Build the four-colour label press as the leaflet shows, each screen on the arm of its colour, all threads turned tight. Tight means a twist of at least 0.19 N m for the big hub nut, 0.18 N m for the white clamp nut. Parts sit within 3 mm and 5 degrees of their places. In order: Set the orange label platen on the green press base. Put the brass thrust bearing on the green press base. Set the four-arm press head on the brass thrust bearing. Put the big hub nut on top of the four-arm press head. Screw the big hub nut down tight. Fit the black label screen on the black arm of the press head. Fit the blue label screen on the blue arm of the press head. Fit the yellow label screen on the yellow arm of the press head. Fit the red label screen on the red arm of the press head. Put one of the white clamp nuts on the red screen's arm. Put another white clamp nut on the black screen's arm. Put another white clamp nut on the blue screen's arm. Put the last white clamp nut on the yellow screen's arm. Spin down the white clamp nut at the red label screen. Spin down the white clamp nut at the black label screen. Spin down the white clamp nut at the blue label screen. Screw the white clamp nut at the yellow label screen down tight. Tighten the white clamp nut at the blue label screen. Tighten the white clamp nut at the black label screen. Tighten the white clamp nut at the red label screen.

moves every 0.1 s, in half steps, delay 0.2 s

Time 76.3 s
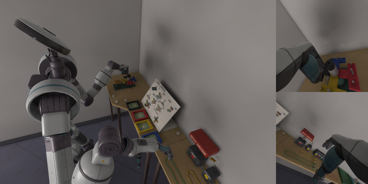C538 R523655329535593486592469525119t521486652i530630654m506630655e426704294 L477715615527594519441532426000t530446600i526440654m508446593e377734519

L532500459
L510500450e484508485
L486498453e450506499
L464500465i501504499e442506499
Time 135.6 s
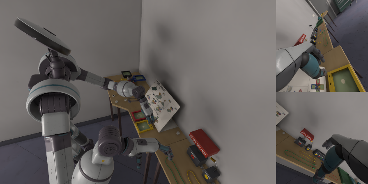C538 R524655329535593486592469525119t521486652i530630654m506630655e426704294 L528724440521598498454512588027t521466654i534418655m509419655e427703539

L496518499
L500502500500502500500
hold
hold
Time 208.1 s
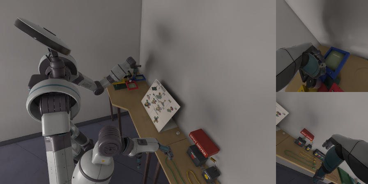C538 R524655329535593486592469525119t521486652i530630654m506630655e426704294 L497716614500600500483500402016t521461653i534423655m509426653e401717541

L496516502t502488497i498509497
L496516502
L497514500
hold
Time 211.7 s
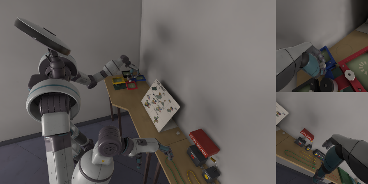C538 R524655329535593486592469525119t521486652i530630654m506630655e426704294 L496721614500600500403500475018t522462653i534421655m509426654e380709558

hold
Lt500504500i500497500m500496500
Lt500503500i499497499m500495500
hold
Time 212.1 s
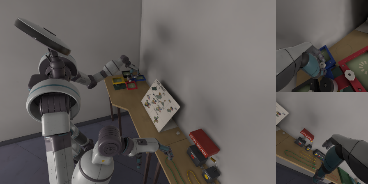C538 R524655329535593486592469525119t521486652i530630654m506630655e426704294 L496722614500600500403500475022t522464653i534419655m509424653e380710558

Lm500497501
L500494500i500500501
L500482500
L501462501t500501500m500499500
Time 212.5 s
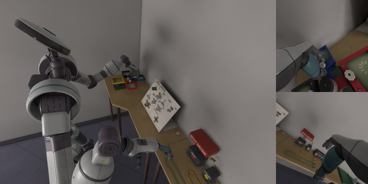C538 R524655329535593486592469525119t521486652i530630654m506630655e426704294 L496722614499600500403499475027t522466653i533417654m509419654e380710558

L501444501
L500448500
L499470501
hold
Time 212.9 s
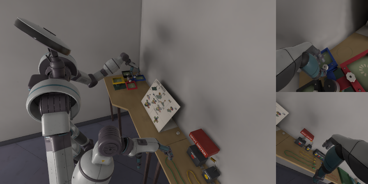C538 R524655329535593486592469525119t521486652i530630654m506630655e426704294 L497712614500600500403500475028t521466653i534417655m509418654e382706561

hold
hold
hold
hold
Ri499500500m500492500
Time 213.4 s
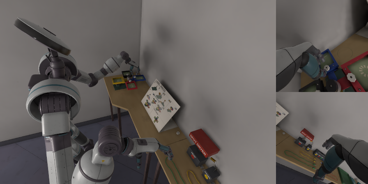C538 R524655329535593486592469525119t521486652i530630654m506630655e426704294 L496711614499600500403499475028t521466653i534417655m509418654e382706561

Ri496500500m500468494
Ri493500499m501439471
Ri493500499m502438446
Rm502463453
hold
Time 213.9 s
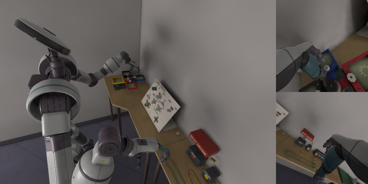C538 R524655329535593486592469525091t521486652i523629653m507566623e426704294 L496711614499600500403499475028t521466653i534417655m509418654e382706561

Rm501497491
Rm501499494
hold
hold
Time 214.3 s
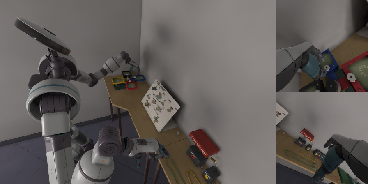C538 R524655329535593486592469525085t521486652i521629653m508554596e426704294 L496711614499600500403499475028t521466653i534417655m509418654e382706561

Rm500500499
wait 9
R515502522499494501500t500502501i500491502
R535502545499486501500t500506501i500487502
R555506568499476501500t500509501i500486501
R566510583499470501500t500511501i500489500e553474494
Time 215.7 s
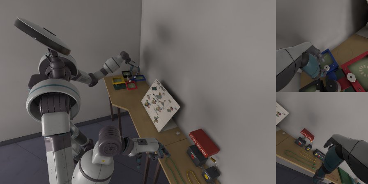C538 R526655334535593487591470529079t522488652i521621654m509554593e429702293 L496711614499600500403500475028t521466653i534417655m509418654e382706561

R572514591499468501500t500511501i500490500e559470497
R572516594499468501500i500490500e559468497
R571520592499468501500t500504498i500490500e561466498 L500498500
R571524592499468501500t500506499i500490500e562468502
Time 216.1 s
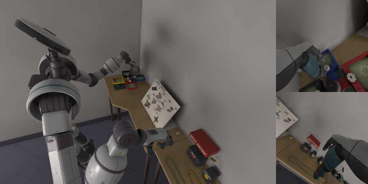C538 R538657349535593492585472546060t522501654i522608655m509554593e440695291 L496711614499600500403499475028t521466653i534417655m509418654e382706561

R572528591497468500500t500509500i500489500e563470508
R572528591496468499500t500510500i501489500e565470515
R569536591494468500500t500511500i500495500e567478524
R568542590493468502500t500511500i501495500e569488534
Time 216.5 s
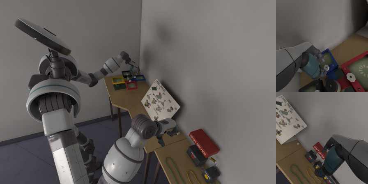C538 R553662368535594496573476564045t522509653i522594655m509554593e454687292 L496711614499600500403499475028t521466653i534417655m509418654e382706561

R568548590493468499500t500511500i500497500e568498547
R567552587493470499500t500511500e564508554
R564558584491470498500t500502500i500496500m500500499e560514562
R561564581490470499500t501510498i502486497m500500497e555518565
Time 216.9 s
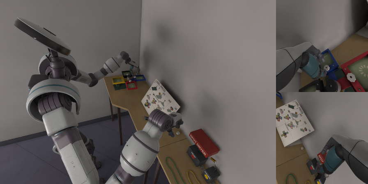C538 R566671387534594498558481580028t522523653i522588655m509554593e468685301 L496711614499600500403499475028t521466653i534417655m509418654e382706561

R557572577490468496500t500501500i500500501m499500500e546520565
R554578572490468496500t500501500i500502500m500500501
R548588567490470496500t499499501i499507501
R544594558491470495500
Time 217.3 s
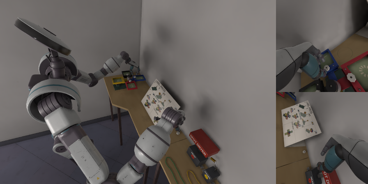C538 R578685403535594498539488591019t522529653i523583654m508554592e478689314 L496711614499600500403499475028t521466653i534417655m509418654e382706561

R537602549491470492500
R531608541491470492500
R522612533491470492500
R515612522491470492500
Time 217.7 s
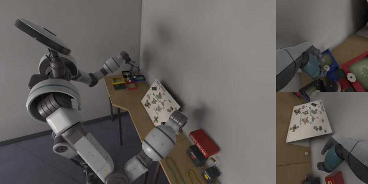C538 R586705414539592499519494598021t521529653i523587655m509554593e482693324 L496711614499600500403499475028t521466653i534417655m509418654e382706561

R508600512493474493500
R503580505494480495500
R500546503497488497500
R499518501
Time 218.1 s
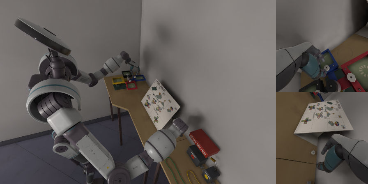C538 R590726419543590501499499600021t521529653i523587655m509554593e481697328 L496711614499600500403499475028t521466653i534417655m509418654e382706561

R500500500
hold
hold
hold
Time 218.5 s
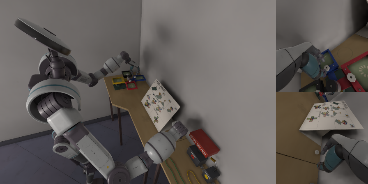C538 R589730419544590502496500600021t521529653i523587655m509554593e481697328 L496711614500600500403500475028t521466653i534417655m509418654e382706561

hold
R507514517
R510530533
R512540543
R514538542
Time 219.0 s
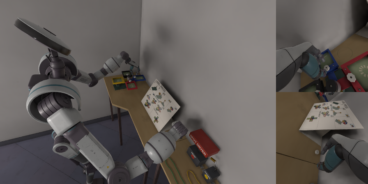C538 R590732421543590502496500600021t521529653i523587655m509554593e481699331 L496711614500600500403500475028t521466653i534417655m509418654e382706561

R512534538500500497500
R509532535
R504528528
R503526524
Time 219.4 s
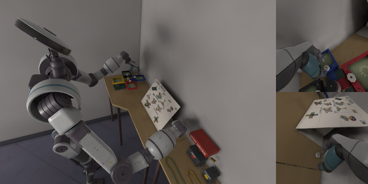C538 R593739429544590502496500600021t521529653i523587655m509554593e483701339 L496711614499600500403499475028t521466653i534417655m509418654e382706561

R502524513
R502520504
R500512500
hold
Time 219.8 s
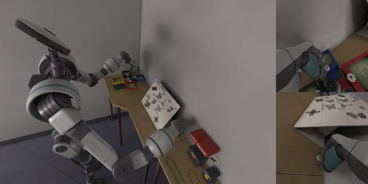C538 R593745433544590502496500600021t521529653i523587655m509554593e483703342 L496711614499600500403499475028t521466653i534417655m509418654e382706561

hold
hold
hold
Rt500505500i500497500
Rt500507500i500496500
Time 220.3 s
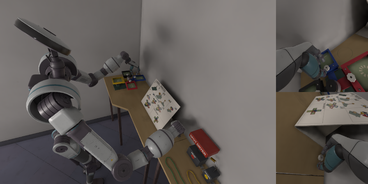C538 R593746433544590502496500600021t521529653i523587655m509554593e483703342 L496711614499600500403499475028t521466653i534417655m509418654e382706561

Ri500496500
Rt500505500i501496500
Rt500504500i501496500
Rt500504500i501496500
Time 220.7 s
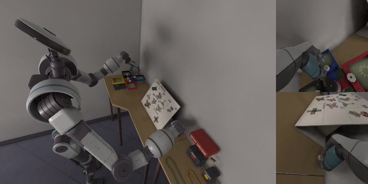C538 R593746433544590502496500600012t522536653i523582655m509554593e483703342 L496711614499600500403499475028t521466653i534417655m509418654e382706561

Rt500501500i499500500
Rt500504499i500497499m500500499
Rt501507498i501493498m500500496
Rt500509497i501491497
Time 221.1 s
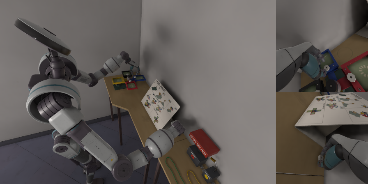C538 R593746433544590502496500600010t522538654i523581655m509554592e483703342 L496711614499600500403499475028t521466653i534417655m509418654e382706561

Ri501491498m500500496
Rm500500496
Rm500500496
Rt501508498m500500496
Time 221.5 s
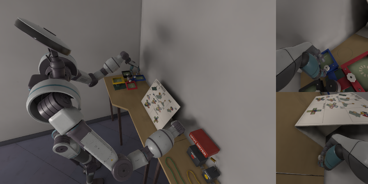C538 R593746433544590502496500600008t521539653i523580655m509554587e483703342 L496711614499600500403499475028t521466653i534417655m509418654e382706561

Rm500500496
R498500496
R495500485m500500496
R490500475
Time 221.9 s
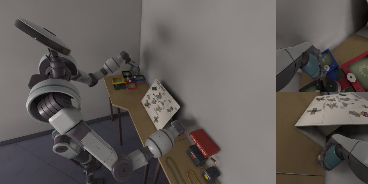C538 R593746433544590502496500600008t521539653i523580655m509554582e483703342 L496711614499600500403499475028t521466653i534417655m509418654e382706561

R487498472
R481498470m500501499
R471500469
R464502468e470508465
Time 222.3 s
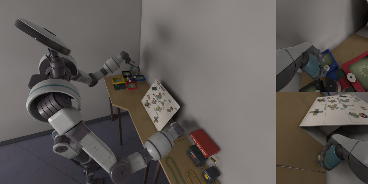C538 R591745428545590502496500600008t521539653i523580655m509555579e480703337 L496711614500600500403500475028t521466653i534417655m509418654e382706561

R463500470
R463500472
R462502474
R459502477
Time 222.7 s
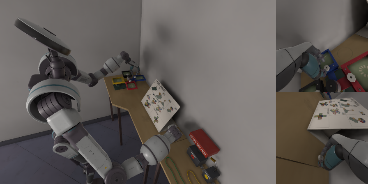C538 R583745421545589502496500600008t521539653i523580655m509555579e474704329 L496711614500600500403500475028t521466653i534417655m509418654e382706561

R459500483
R459500483
R461502484
R469502486
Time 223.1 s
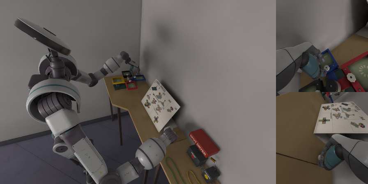C538 R574746416545589502496500600008t521539653i523580655m509555579e468704321 L496711614500600500403500475028t521466653i534417655m509418654e382706561

R484502494
R496500499
hold
hold
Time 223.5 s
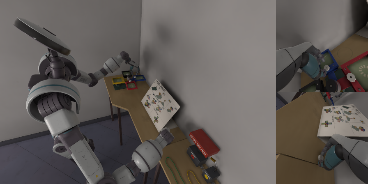C538 R571746415545590502496500600008t521539653i523580655m509555579e465704318 L496711614500600500403500475028t521466653i534417655m509418654e382706561

hold
hold
Rt500504499i501495499
Rt499500500i500499500
Rt500499500i500501500
